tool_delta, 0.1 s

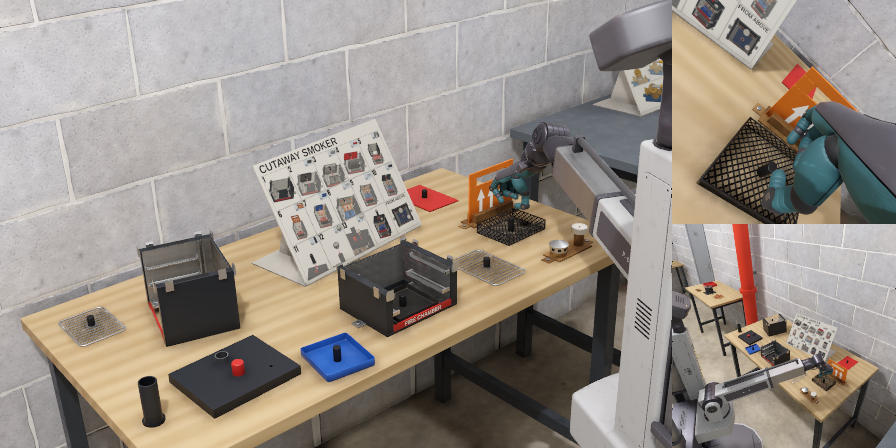R 386 890 2001, 2 100 -2, -62 3 78, 19, tips 16 22 105, 17 74 106, 7 36 87, -9 31 78, -18 32 70. Base. Camera 959, -2 41 91, 100 6 0

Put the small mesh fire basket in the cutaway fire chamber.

R492499507500500500501t500500500i500500500m500500500r500500500l500500501 B500500500
